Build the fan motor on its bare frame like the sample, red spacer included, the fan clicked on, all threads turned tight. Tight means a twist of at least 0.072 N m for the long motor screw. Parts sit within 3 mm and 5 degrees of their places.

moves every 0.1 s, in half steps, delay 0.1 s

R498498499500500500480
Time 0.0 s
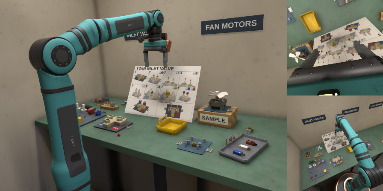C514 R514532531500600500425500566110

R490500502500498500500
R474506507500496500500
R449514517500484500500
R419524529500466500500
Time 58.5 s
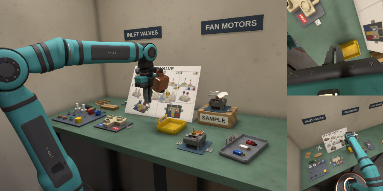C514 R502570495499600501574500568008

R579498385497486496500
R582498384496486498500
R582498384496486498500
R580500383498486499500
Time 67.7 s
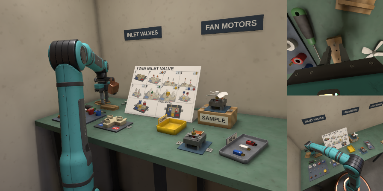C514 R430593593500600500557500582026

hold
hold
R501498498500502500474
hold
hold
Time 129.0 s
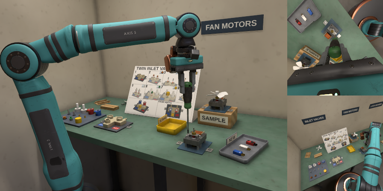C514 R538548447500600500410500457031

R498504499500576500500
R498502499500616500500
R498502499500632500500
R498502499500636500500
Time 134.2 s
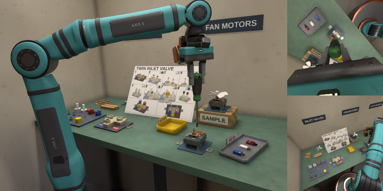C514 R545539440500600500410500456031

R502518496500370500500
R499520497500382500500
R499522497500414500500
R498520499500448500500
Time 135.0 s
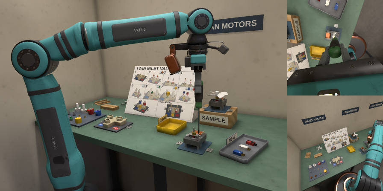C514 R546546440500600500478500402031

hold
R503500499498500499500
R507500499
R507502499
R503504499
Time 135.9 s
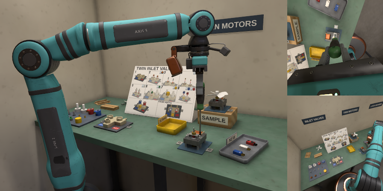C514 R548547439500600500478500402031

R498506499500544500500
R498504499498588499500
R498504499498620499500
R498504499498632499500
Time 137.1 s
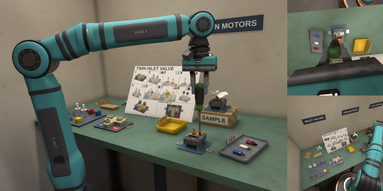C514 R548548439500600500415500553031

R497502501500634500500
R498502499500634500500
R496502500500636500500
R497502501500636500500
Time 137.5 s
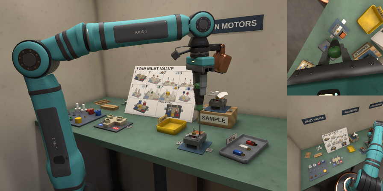C514 R548548439500600500480500598031

R497502501500636500500
R497502501502636501500
R498502499502636501500
R498502499502636501500
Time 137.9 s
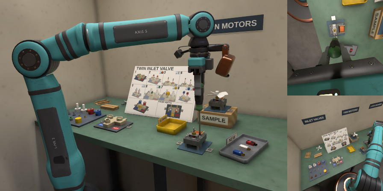C514 R548548439500600500557500582031

R497502501500636500500
R497502501500636500500
R497502501500636500500
R498502499500632500500
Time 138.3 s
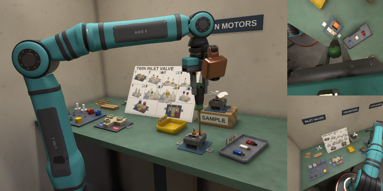C514 R547548439500600500599500515031

R498502499500598500500
R500502500500556500500
hold
hold
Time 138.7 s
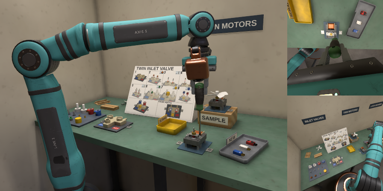C514 R548548439500600500593500463031

hold
R498502499501500498500
R498500499
R498494499
R497490501501482498500
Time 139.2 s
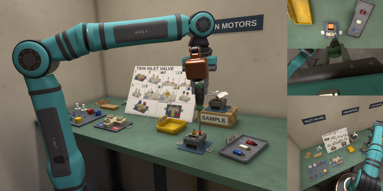C514 R548548439500600500593500462031

R497488501501442498500
R497490501501402498500
R496494498500376500500
R498498499500368500500
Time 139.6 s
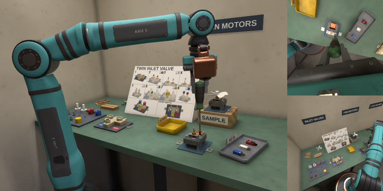C514 R548547440500600500600500499031

R498498499500366500500
R496498500501366498500
R496496500501366498500
R496496500501366498500
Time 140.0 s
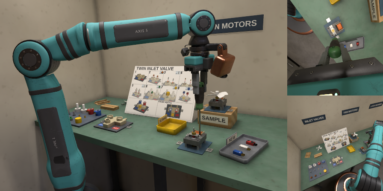C514 R548547440500600500571500571031

R498496499500366500500
R498498499500366500500
R498498499500366500500
R496498498500366500500
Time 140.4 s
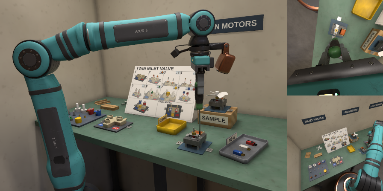C514 R548547440500600500498500600031

R496496498500366500500
R496496498500366500500
R497496501500364500500
R497498501502364501500
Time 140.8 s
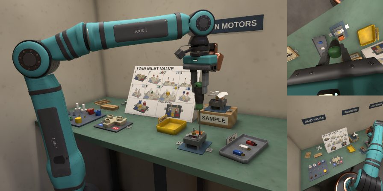C514 R548547439500600500427500568031

R497498501502366501500
R498498499500366500500
R498496499500366500500
R496496498500366500500
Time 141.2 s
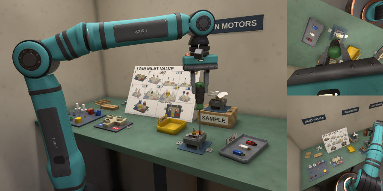C514 R548547440500600500400500494031

R496496498500366500500
R498498499500364500500
R497498501500364500500
R497500501500376500500
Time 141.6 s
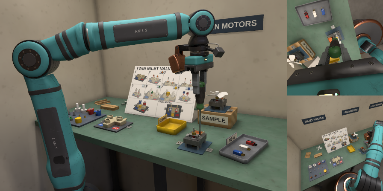C514 R548547439500600500436500423031

R497504501500414500500
R498508499498468499500
R498508499498536499500
R498504499500588500500
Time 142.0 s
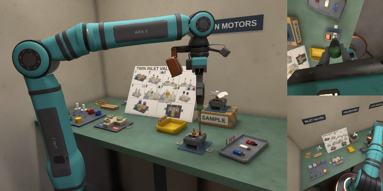C514 R548548440500600500474500403031

R498504499500620500500
R498502499500632500500
R498502499500636500500
R496502498500638500500
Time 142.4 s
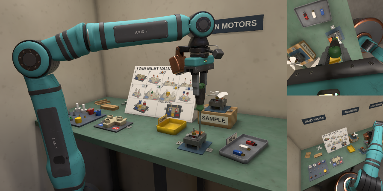C514 R548548440500600500419500441031

R496502498500638500500
R496502498500636500500
R498502499500636500500
R498502499500636500500
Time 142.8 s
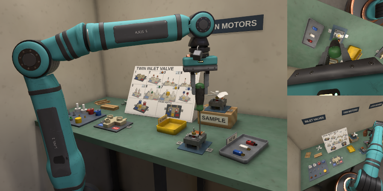C514 R548548439500600500402500518031

R497502501500638500500
R496502500500638500500
R496502500500636500500
R497502501500636500500
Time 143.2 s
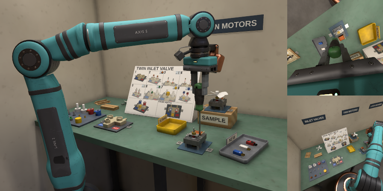C514 R548548440500600500445500584031

R498502499500636500500
R498502499500636500500
R498502499500638500500
R497502501500638500500
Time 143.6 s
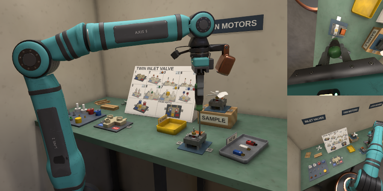C514 R548548439500600500522500598031

R497502501500638500500
R497502501500636500500
R498502499500636500500
R498502499500636500500
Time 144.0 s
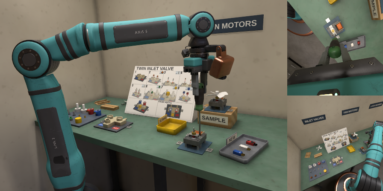C514 R548548440500600500586500551031

R498502499500636500500
R498502499500632500500
R498502499500596500500
R498502499500554500500
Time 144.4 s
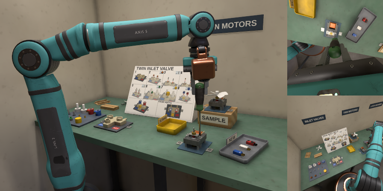C514 R548548439500600500597500476031

hold
hold
hold
hold
R497496501
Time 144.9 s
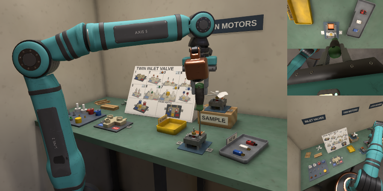C514 R548548439500600500592500462031

R497490501500494500500
R498488499500456500500
R496490498501412498500
R496494498501380498500
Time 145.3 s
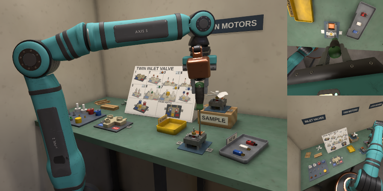C514 R548547440500600500597500475031

R496496500501370498500
R497496501500366500500
R497498501500366500500
R498498499500366500500
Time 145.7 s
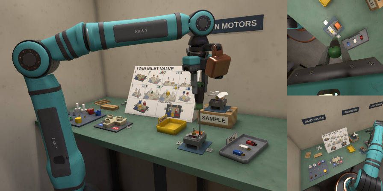C514 R548547440500600500587500550031

R496498498501366498500
R496496498501366498500
R496496500500366500500
R497496501500366500500
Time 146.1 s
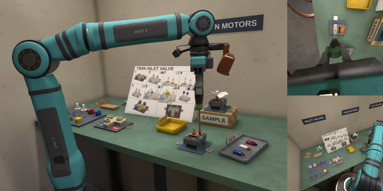C514 R548547439500600500524500597031

R498498499500364500500
R498498499502364501500
R498498499500366500500
R498496499500366500500
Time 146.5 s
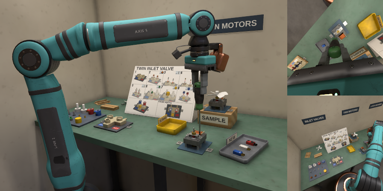C514 R548547440500600500446500584031

R498496499500366500500
R496496498500364500500
R496498500500366500500
R496498500500366500500
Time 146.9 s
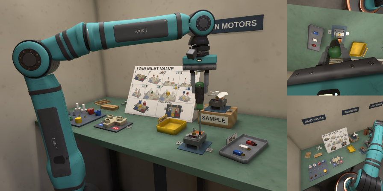C514 R548547439500600500402500520031

R497498501500366500500
R498498499500364500500
R498496499499364502500
R498496499499366502500
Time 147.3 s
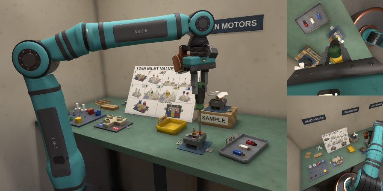C514 R548547440500600500418500443031

R498498499500368500500
R498504499500402500500
R496510500500448500500
R497508501500516500500
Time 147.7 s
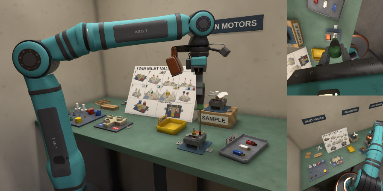C514 R548548439500600500474500403031

R498504499498574499500
R498504499500614500500
R498502499500630500500
R498502499500636500500
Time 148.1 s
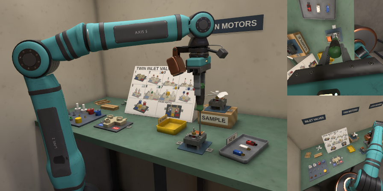C514 R548548440500600500437500422031

R498502499500636500500
R496502498500638500500
R496502498500638500500
R496502498500636500500
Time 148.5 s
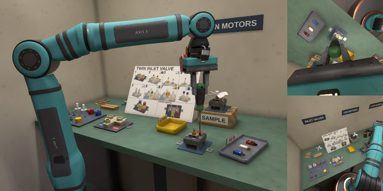C514 R548548440500600500400500492031

R498502499500636500500
R497502501500636500500
R497502501500638500500
R496502500500636500500
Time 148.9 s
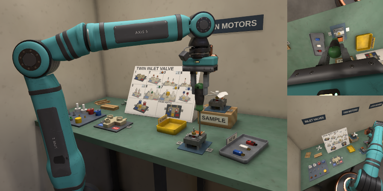C514 R548548439500600500425500566031

R496502500500636500500
R497502501500636500500
R497502501500638500500
R498502499500638500500
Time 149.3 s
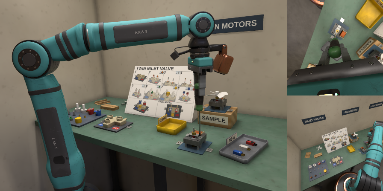C514 R548548440500600500496500600031

R498502499500636500500
R498502499500636500500
R497502501500636500500
R497502501500638500500
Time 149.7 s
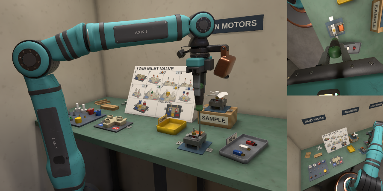C514 R548548439500600500569500572031

R497502501500638500500
R498502499500636500500
R498502499500636500500
R498502499500608500500
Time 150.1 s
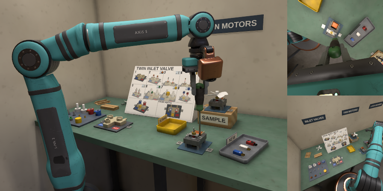C514 R548548440500600500600500500031

R498502499500566500500
hold
hold
hold
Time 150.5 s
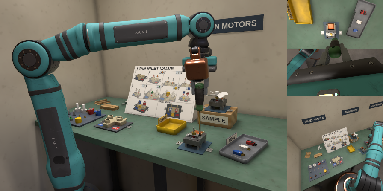C514 R548548440500600500593500462031

hold
R498496499
R498490499500494500500
R498488499501456498500
R496490500501412498500
R496494500501380498500
